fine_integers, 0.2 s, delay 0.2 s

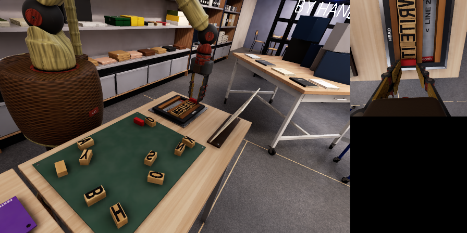R 632 223 51, 0 0 -100, -96 28 0, 41. Base. Camera 745 -567 411, -21 82 -53, 94 32 12
63232,22268,5051,-18865,25089,52,4070,0,0,0

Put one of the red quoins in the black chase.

63291,22472,4222,-18866,25082,33,3774,-5,-3,1
